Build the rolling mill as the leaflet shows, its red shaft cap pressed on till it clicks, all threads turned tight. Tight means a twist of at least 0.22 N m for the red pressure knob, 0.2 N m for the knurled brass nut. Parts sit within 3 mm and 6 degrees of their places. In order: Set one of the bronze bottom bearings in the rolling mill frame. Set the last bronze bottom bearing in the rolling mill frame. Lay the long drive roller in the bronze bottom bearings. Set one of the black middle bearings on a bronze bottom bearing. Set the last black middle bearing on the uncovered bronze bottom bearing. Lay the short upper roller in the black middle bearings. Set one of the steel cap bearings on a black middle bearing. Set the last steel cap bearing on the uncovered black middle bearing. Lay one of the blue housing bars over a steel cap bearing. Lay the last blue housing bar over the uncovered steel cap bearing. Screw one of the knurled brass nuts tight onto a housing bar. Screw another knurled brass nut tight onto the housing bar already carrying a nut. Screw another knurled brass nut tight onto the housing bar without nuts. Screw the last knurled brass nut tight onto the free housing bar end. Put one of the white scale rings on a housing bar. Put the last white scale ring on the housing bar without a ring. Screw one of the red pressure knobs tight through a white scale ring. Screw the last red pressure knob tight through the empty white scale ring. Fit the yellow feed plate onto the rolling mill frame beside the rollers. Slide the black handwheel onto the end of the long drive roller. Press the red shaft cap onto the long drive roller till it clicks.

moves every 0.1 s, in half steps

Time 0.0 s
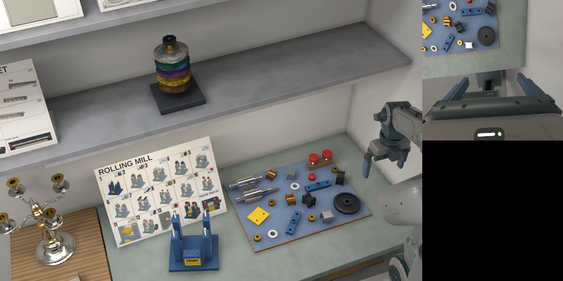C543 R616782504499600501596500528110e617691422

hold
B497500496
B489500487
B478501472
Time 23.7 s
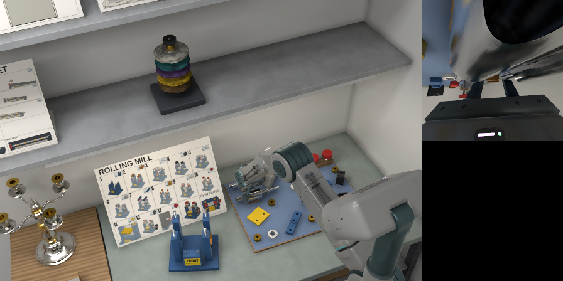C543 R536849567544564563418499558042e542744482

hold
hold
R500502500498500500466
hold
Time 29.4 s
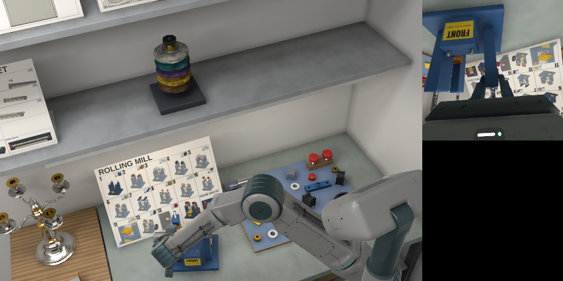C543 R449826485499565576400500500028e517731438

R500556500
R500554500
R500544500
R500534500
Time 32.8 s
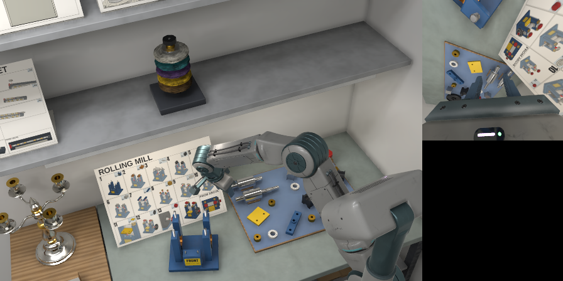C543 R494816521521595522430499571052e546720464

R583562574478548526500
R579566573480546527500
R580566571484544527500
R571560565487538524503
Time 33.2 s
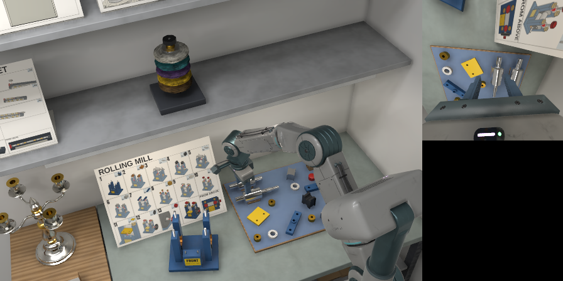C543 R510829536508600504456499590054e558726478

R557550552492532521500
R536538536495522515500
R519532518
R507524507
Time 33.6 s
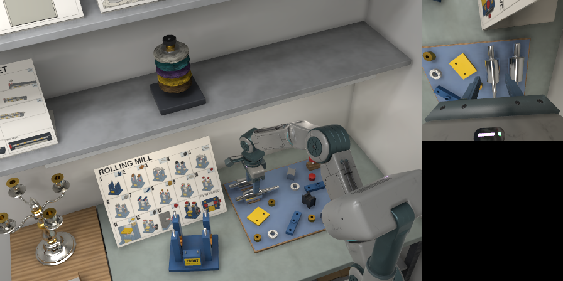C543 R517837542499600500468499595054e565731485

R502514500500500500500
R500506500
hold
R500502500
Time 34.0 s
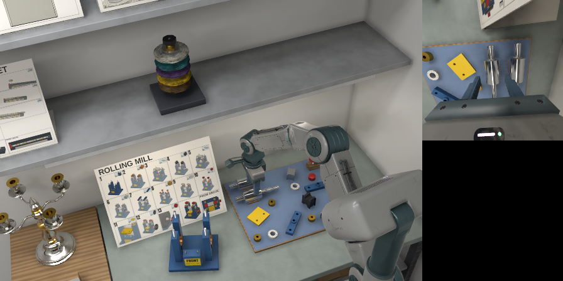C543 R517838542499600500468499595054e565732486

hold
hold
hold
R500512500500502500500
R500524498
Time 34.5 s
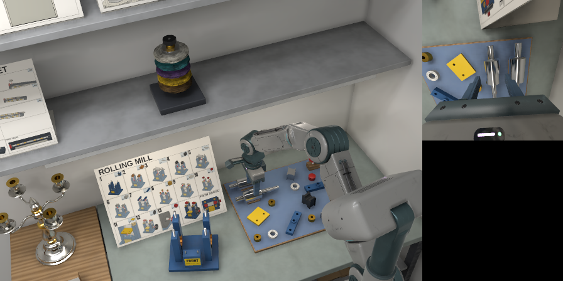C543 R517840542499600500469499595054e565732486

R500542498
R498550498
R500548500
R500534500
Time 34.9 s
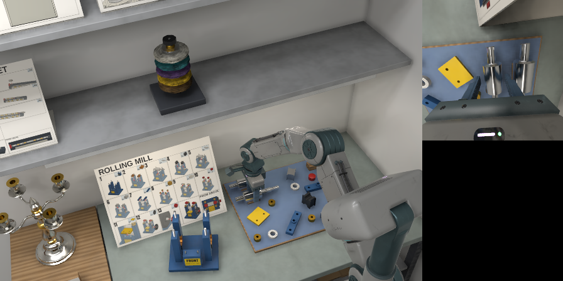C543 R517849542499600500469499595054e563737488

R500516500
R500508500
hold
hold
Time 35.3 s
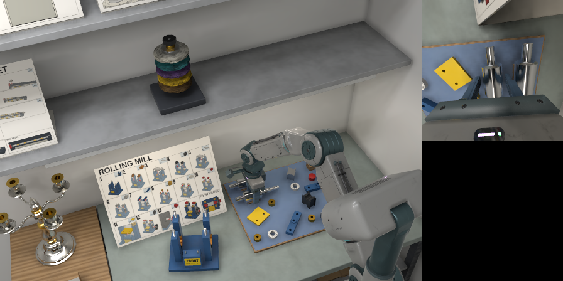C543 R517851542499600500469499595054e563738489

hold
R500498500500500500460
R500500500500500500460
R500500500500500500460
hold
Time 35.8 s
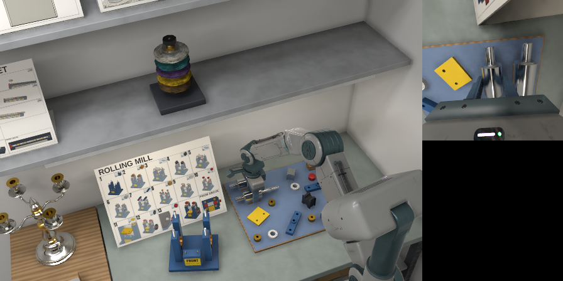C543 R517850542499600500469499595041e563738489

R500496500
R500482498
R498460498
R491424492500502500500
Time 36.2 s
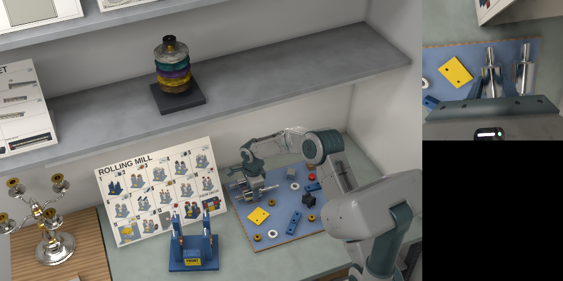C543 R517846542499600500469500595041e563737488

R480394480500504500500
R459386459500506500500
R440392441500508500500
R427402426500510500500
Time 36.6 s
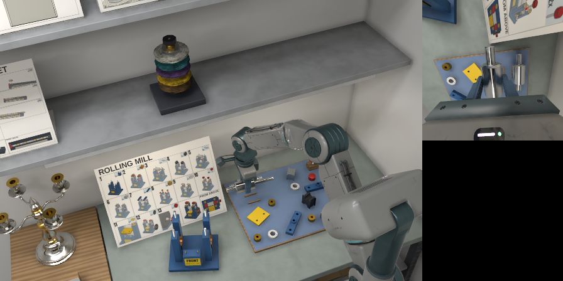C543 R508826533499600500474500597041e562725479

R424408421500512500500
R419414416500514500500
R415422414500514500500
R410434408500514500500
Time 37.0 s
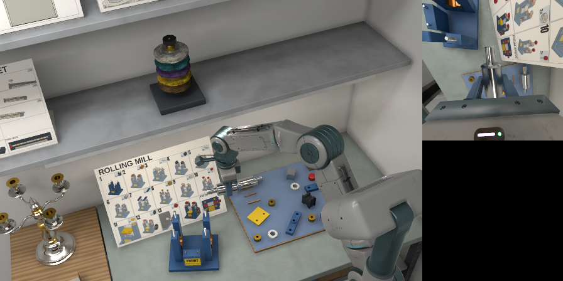C543 R492811516499600500483500599041e556717468

R409444406500516500500
R407456404500516500500
R407468404500516500500
R412484409500514500500
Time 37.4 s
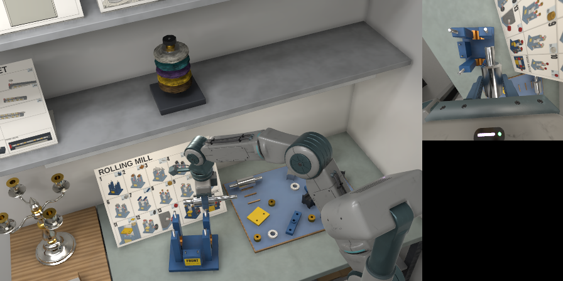C543 R473804497500600500494500600041e547715459

R424500419500512500500
R446528444500508500500
R470552467500506502500
R488554487
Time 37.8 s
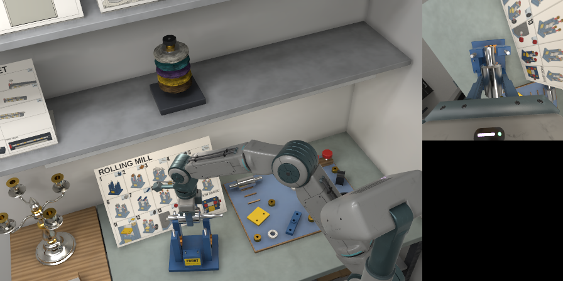C543 R463811486499600500500500600041e539718455

R499540496
R502518498
R502506498
R502498500
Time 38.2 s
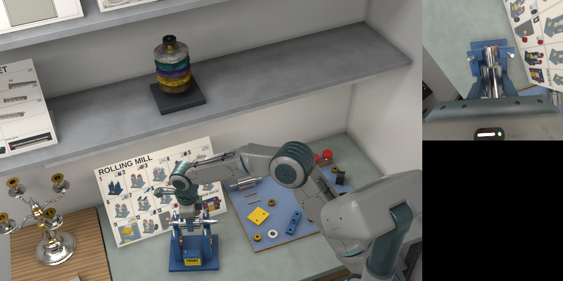C543 R463816486499600500500500600041e537720456

R502496500
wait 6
R502492498
hold
hold
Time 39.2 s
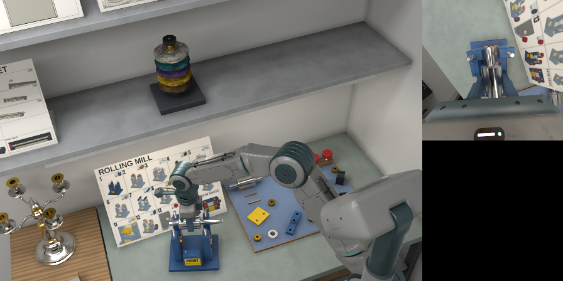C543 R463816486499600500500500600041e537720456

hold
R502506500
R502518500
R502534498
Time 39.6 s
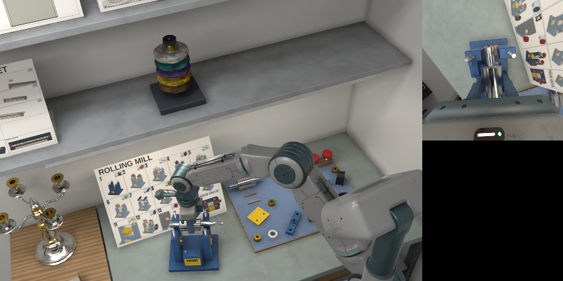C543 R463819486499600500500500600041e537721457

R500542498
R502550498
R502552500
R502552500
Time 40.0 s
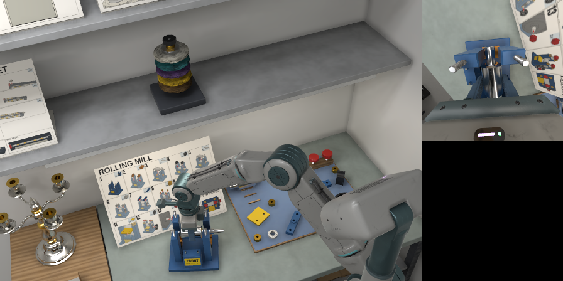C543 R463831486499600500500500600041e534725459

R502550500
R502540500500498498500
R502528500
R500514498500500500500
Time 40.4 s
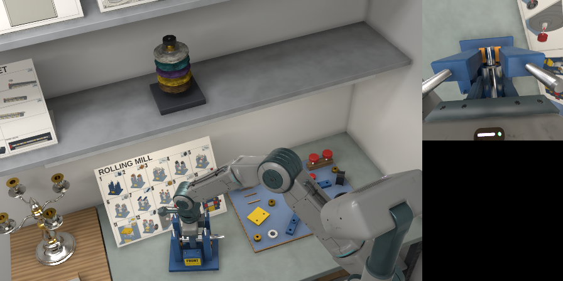C543 R463840486500600500499500600041e530730461

R500506498
hold
hold
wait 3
R502500498500500500510
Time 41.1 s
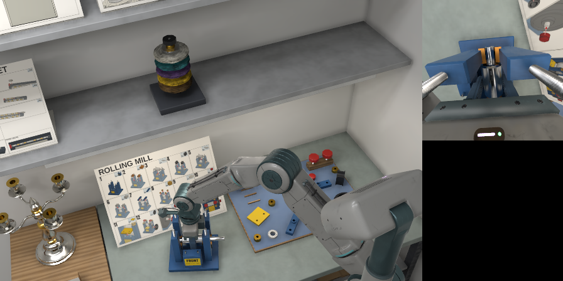C543 R463841486500600500500500600041e530731461

R502500498500500500507
hold
R502500500
R502498500
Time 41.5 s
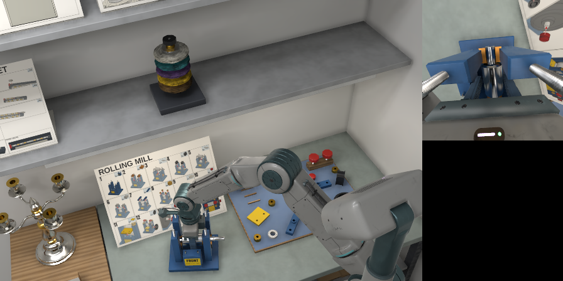C543 R463841486500600500500500600048e530731461

R500484500
R500464500
R500436500
R502416500
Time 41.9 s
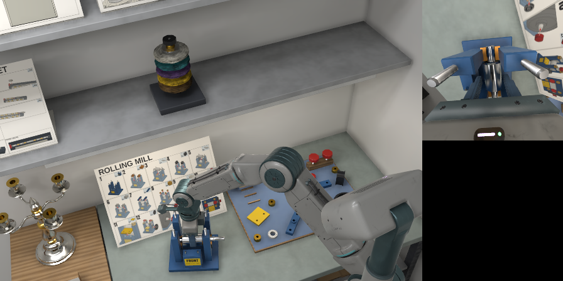C543 R463836486500600500500500600048e532728460

R502404500
R504404503
R517406507500504500500
R536410515500510500500
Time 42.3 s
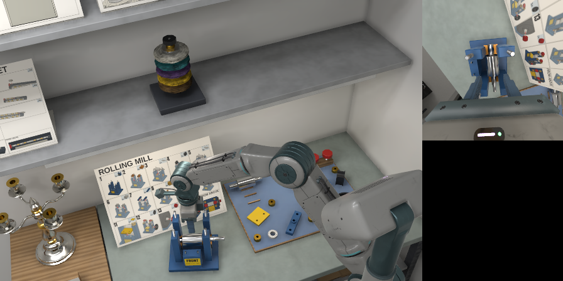C543 R464815487499600500501500600048e538719456

R566430528500518500500
R590456539500524500500
R611484549500528498500
R620498551498530500497
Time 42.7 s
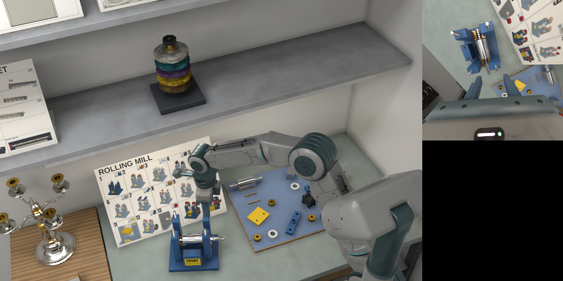C543 R481805494499600500516500599048e550710454

R624508554498532500500
R624514554500532500500
R622520553500532498500
R622526551500530498500
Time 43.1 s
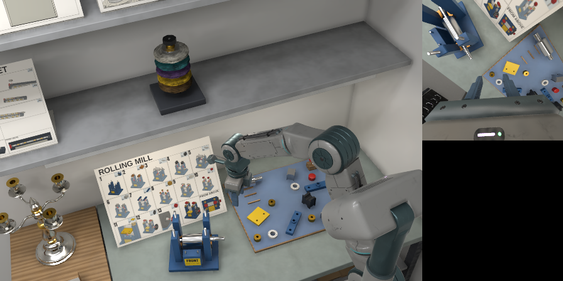C543 R502807503499600500535500594045e562705453

R622530553500530500500
R620536553500532500500
R616542550500532500500
R614548550500530498497
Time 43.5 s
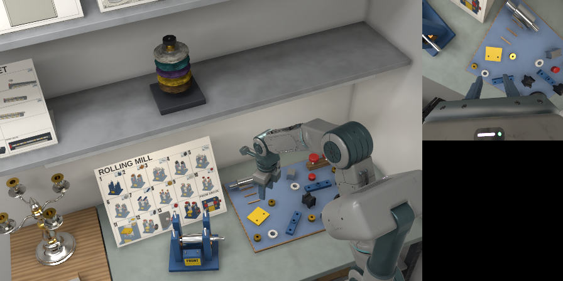C543 R529815515499600500556500583045e570705456

R614552550500528498500
R613556549500528500500
R613558547500530500500
R609556546500530500500
